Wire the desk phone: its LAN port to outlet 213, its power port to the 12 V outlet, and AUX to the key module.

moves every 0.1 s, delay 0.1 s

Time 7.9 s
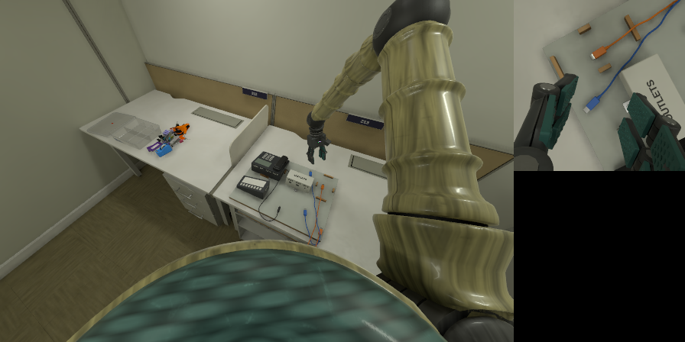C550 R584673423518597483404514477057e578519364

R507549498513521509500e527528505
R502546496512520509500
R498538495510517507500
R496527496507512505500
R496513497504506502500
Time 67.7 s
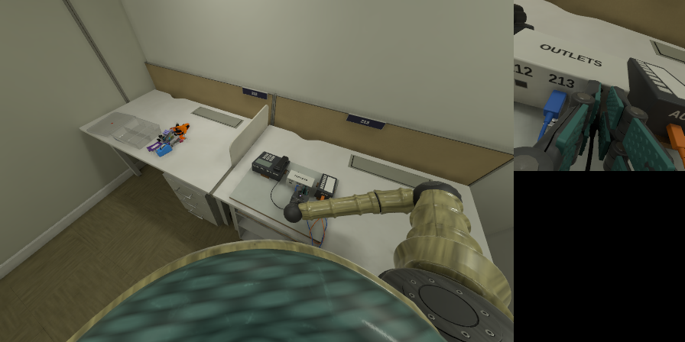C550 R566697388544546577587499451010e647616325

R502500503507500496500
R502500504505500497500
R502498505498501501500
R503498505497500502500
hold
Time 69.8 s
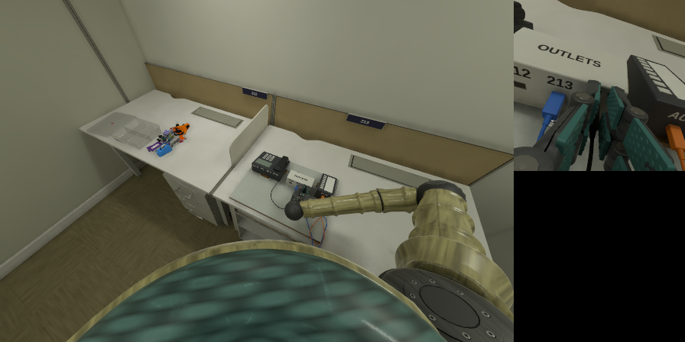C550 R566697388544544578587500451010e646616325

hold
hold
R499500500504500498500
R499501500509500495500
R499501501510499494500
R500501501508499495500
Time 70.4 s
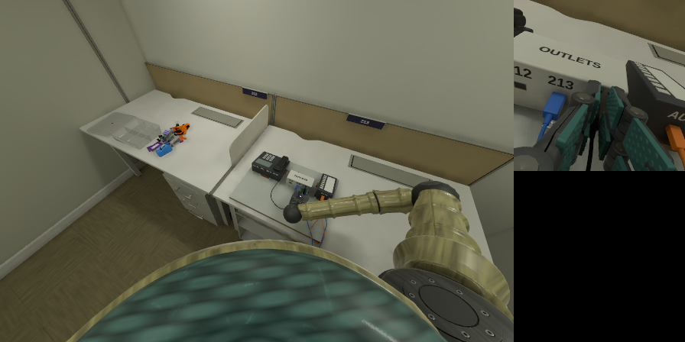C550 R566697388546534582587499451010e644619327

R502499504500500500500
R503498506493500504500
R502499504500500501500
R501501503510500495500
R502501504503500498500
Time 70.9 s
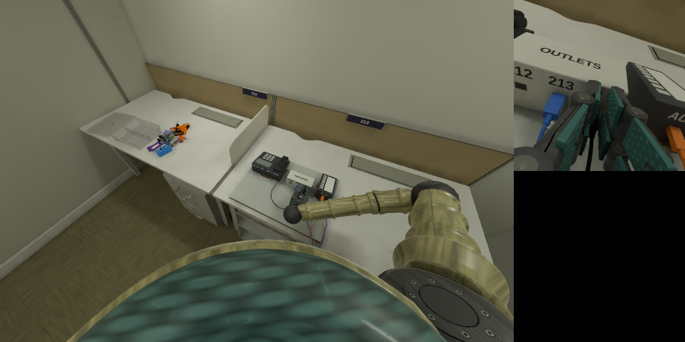C550 R566697388546531583587500451010e643620327

R503498507493501504500
R503498506499500501500
R502501504510499495500
R503501505505500498500e498505499
R504499507495501503500e507494496
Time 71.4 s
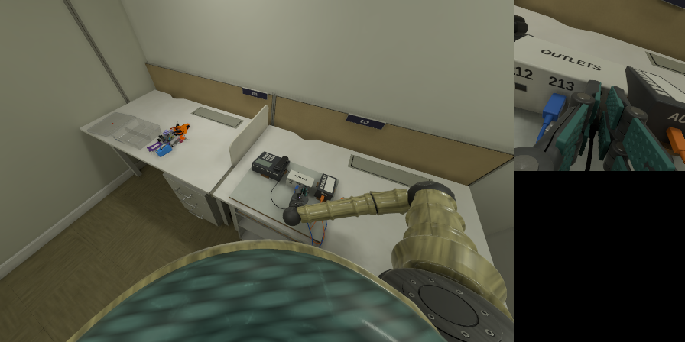C550 R566697388546531583587500451010e643620327

R504498506497500501500e505496497
R503500504506500497500
R503500504505500498500
R503499505499501500500
hold
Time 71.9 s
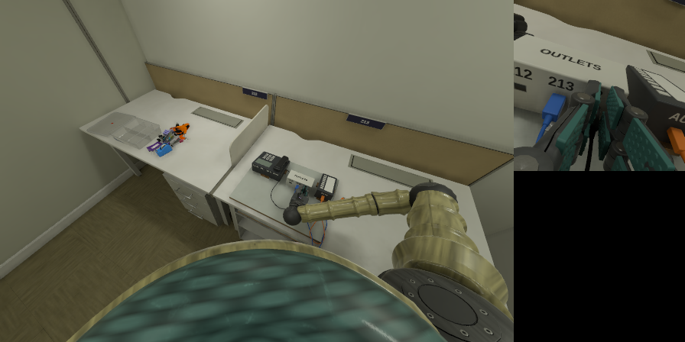C550 R566697389546535582587500451010e644619326

R503499505
hold
hold
R502499502
R500498500
R500498499
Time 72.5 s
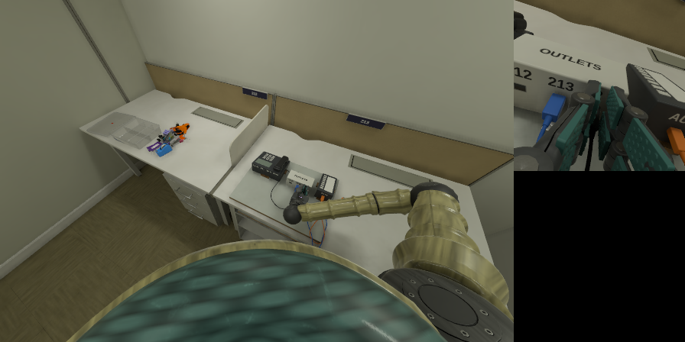C550 R566697388546534582587500451010e644619326

hold
R500498499500500500500
R500499499500500500514
hold
hold
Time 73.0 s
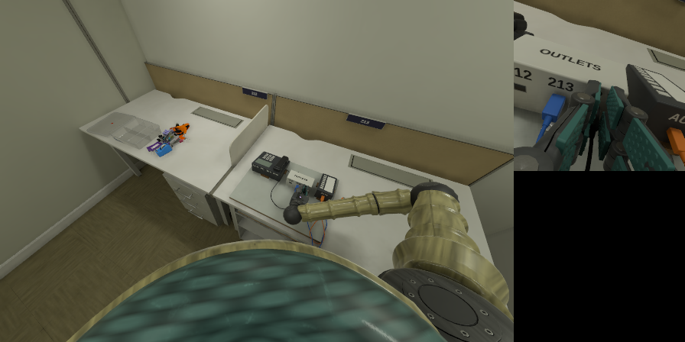C550 R566697388546534582587500451022e644619326

R499499500
hold
hold
hold
R498491494499498500500
R495483487497495501506
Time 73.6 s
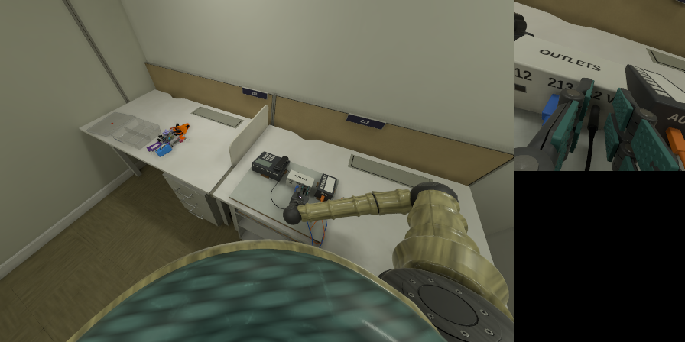C550 R566696388546534582587500452024e645618326

R495483477496492502500
R496489469495490502500
R498497461495490501500
R499503457495490501500
R499506456495489502500
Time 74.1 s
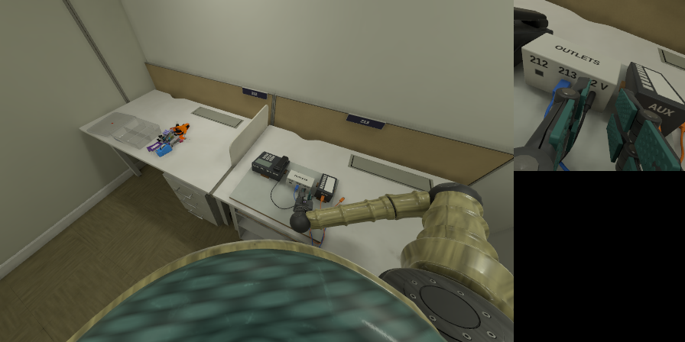C550 R564691372531542585594498467030e654612317

R500507458495490502500
R500509464496491502500e514496480
R499511474496492501500e511498483
R500514487497493501500
R500517496497494501500
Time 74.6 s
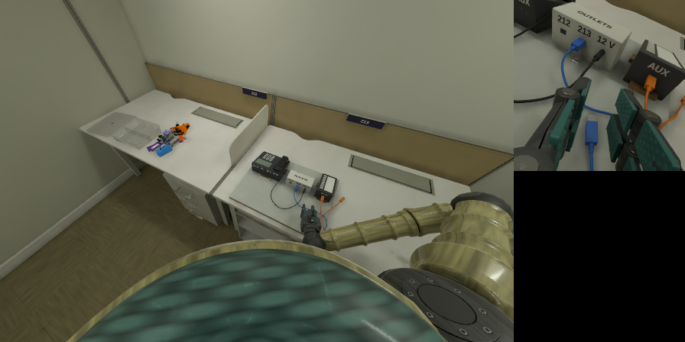C550 R564696353515550585599499483030e661609308

R500512499
hold
hold
hold
hold
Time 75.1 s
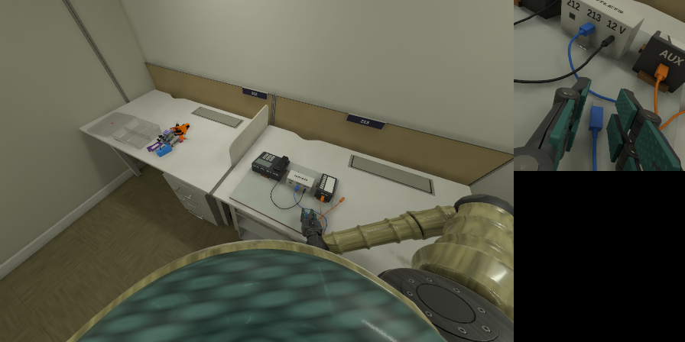C550 R564700353511552585599499487030e661609308

hold
R500499501
hold
hold
hold
Re499498504
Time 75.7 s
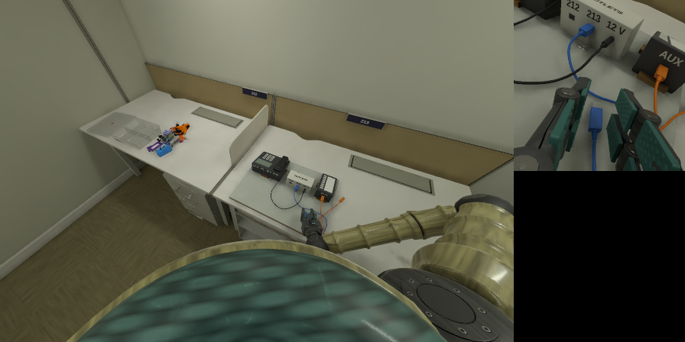C550 R564700353511552585599499487030e661609308

Re495494512
Re493491517
Re492489519
Re491489520
Re490489521
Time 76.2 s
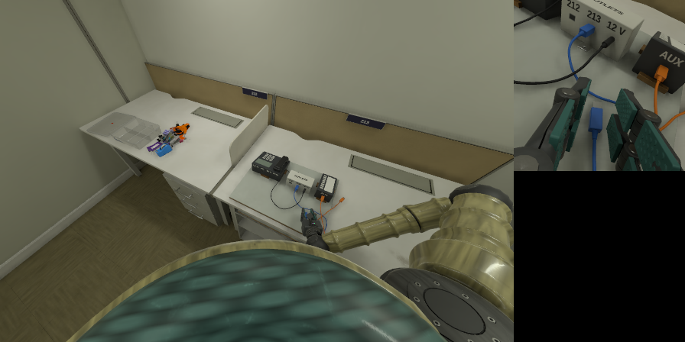C550 R564700353511551585599500488030e658604316

Re489489522
Re487488523
Re486488523
Re485488523
Re483488524
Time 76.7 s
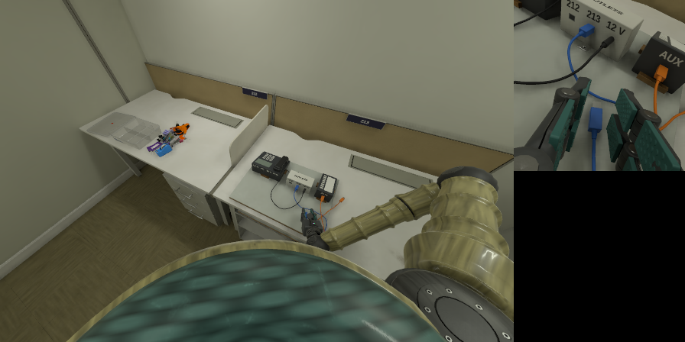C550 R564700353511551585599500488030e651598328

R500500500e480487526
Re479487526
Re479487525
Re477488525
Re475487526
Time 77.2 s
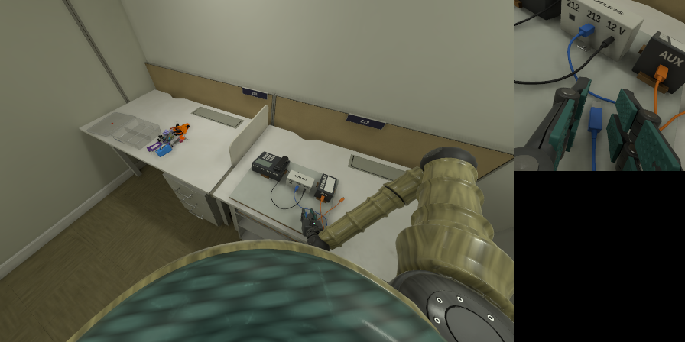C550 R564700353510551585599500488030e640591342

R500499501e473487525
Re471488524
Re468488525
Re468488524
Re467490522
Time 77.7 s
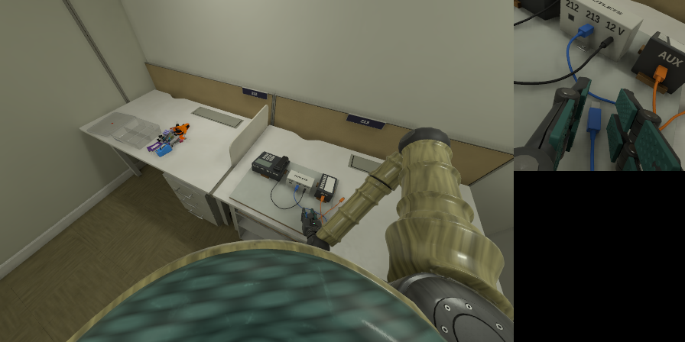C550 R564700353510551585599500488030e624584355

Re465490522
Re469492518
hold
hold
hold
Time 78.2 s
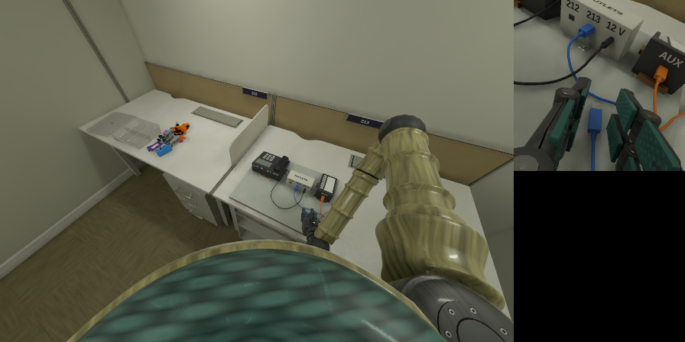C550 R564700353511552585599500488030e613580362

R502505500500495500496e508501496
R503510500500489500500e517503490
R503512500500491500500e520505489
R503511500500496500500e515509490
R500509501e512509492
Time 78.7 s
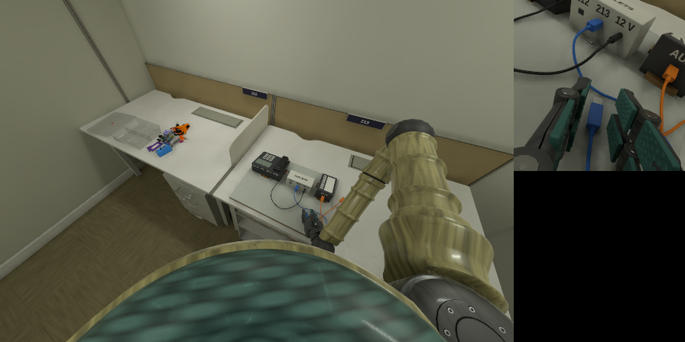C550 R565705354501551586600500499029e619583358

R499507502500499500500e511508492
R499505501
R500503499
R500502499500500500474
hold
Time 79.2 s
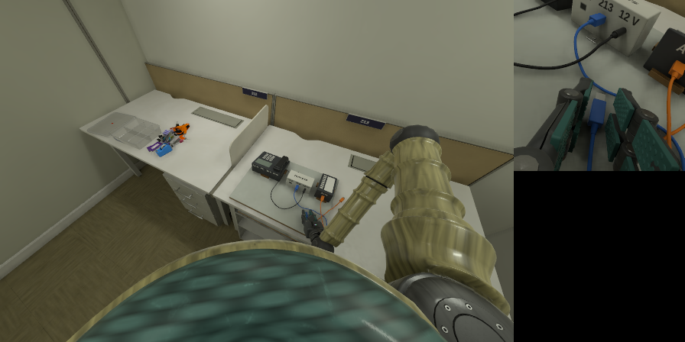C550 R565706354501551586600500499016e622585356

hold
R502502500
hold
hold
R502490499499501499500
R502477498498502499500
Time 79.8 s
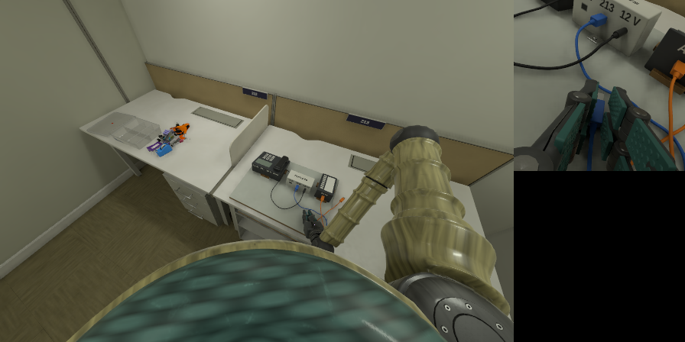C550 R565706354501551586600500499015e623584356

R500464498498504500500e511471495
R497456498498505500500e512464495
R491454503498505500500e509464496
R484458510498506500500e501468499
R474468519498506501500e490476506
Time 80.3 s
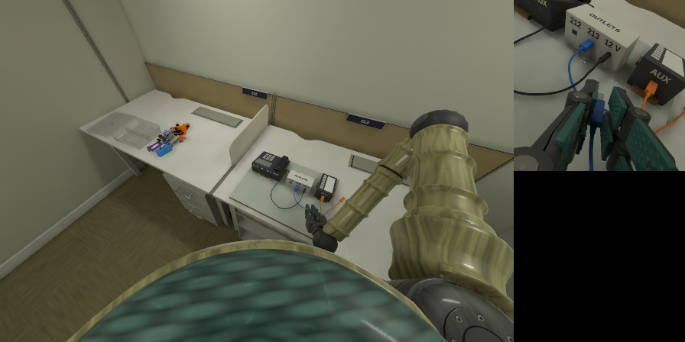C550 R562683355508555583599500490015e627566354

R466479525498505500500e480485513
R462488529498505500500e472493517
R460496531498505500500e467499519
R460500532498504501500e465500518
R460501532498504501500e467499517
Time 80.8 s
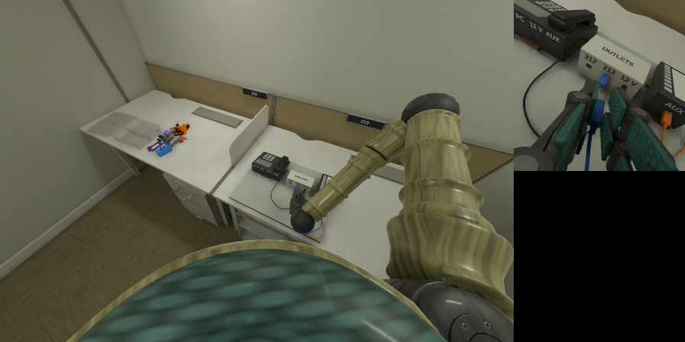C550 R544677369516558580598500481015e612562363

R460502531498504501500
R460504531498504500500
R460506531500505500500
R460507531502505500500
R460508531503505499500
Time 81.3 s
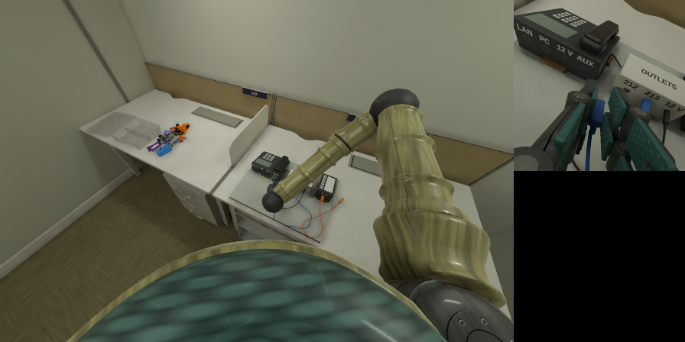C550 R522679386523560577596500472015e593566371

R461510531503506499500
R461511530503506499500
R461512530503506499500e457517508
R461512530503505499500e456517506
R462512530504505499500e458517504
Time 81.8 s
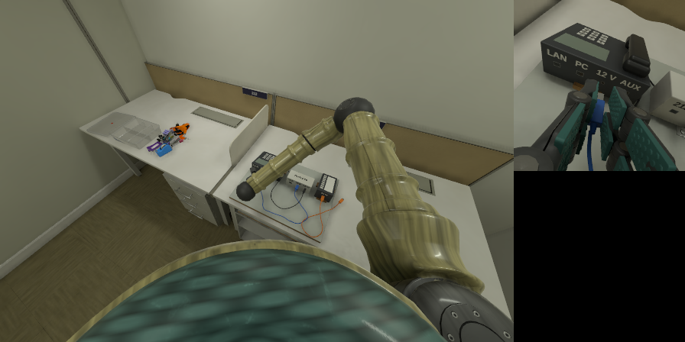C550 R501685403533556576592499461015e569576376

R467512526503505499500
R474512523503504499500
R486516518503503499500
R497519514502503500500
R504515512501502500500
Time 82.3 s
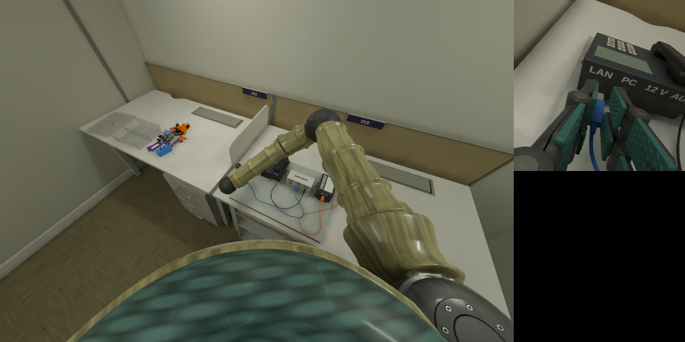C550 R487693416541551575588499452015e554586376

R506509511
R504504506
hold
hold
hold
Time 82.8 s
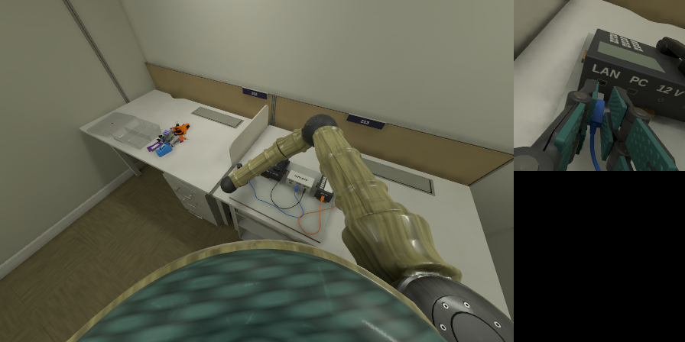C550 R489697419542551575587500451015e554588375

hold
R501500500
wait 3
R502500504
R505501508501499500500
R505501509
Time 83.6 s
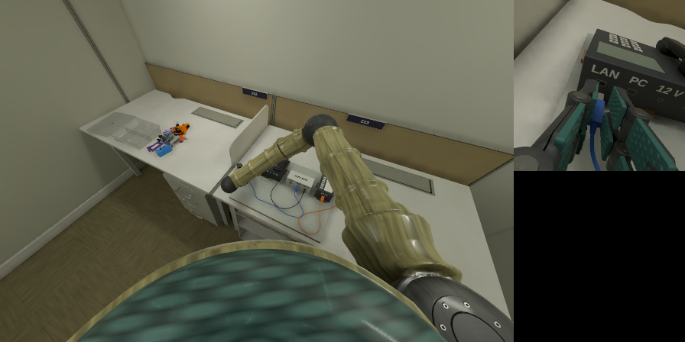C550 R490697421542551575587500451015e555588375

R505501508
R504500506
R503500505
R502499504
R502500504
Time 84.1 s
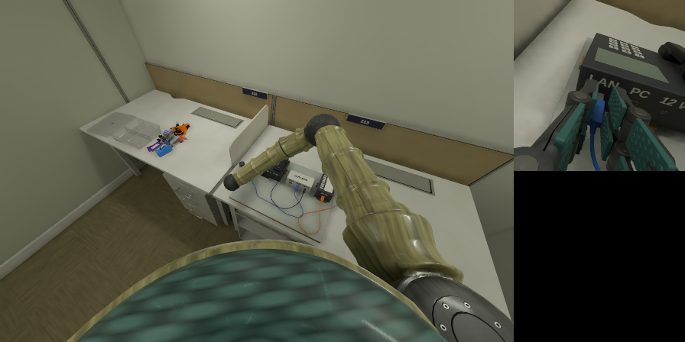C550 R492697425541550576588500452015e557587375

hold
R501499501500500500500
hold
hold
R501500502
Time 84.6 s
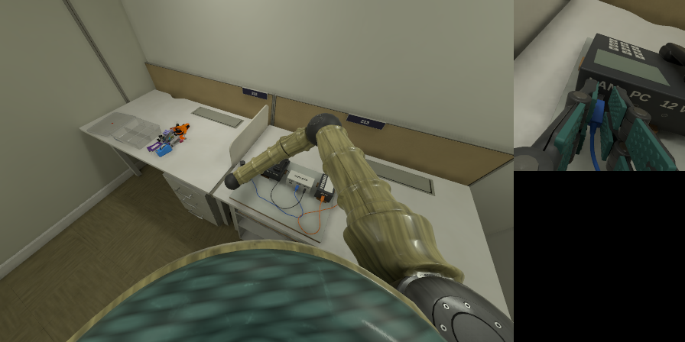C550 R492697425541551576588500452015e557587375

R502500503501500499500
R501501502506500497500
R501502502508500496500
R501499503499500501500
R502496505490500506500
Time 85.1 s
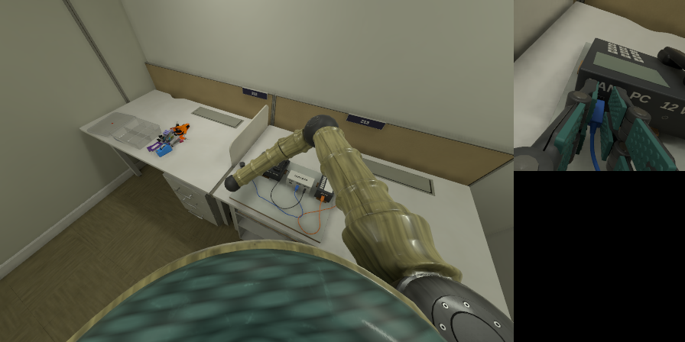C550 R493698426542545578588500452015e556588375

R502499504498500501500
R501503501510500495500
R501501503503500498500
R502496506491500504500
R503498505498500501500
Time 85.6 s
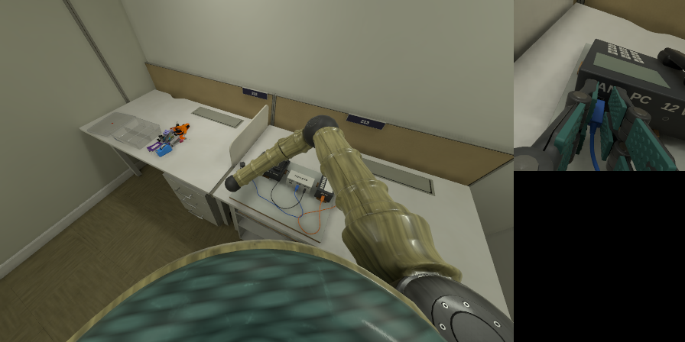C550 R494697427541550576588500452015e560586375

R502502502511500495500
R501502503504500497500
R502497505493501503500
R503498504499500501500
R502502501510500495500
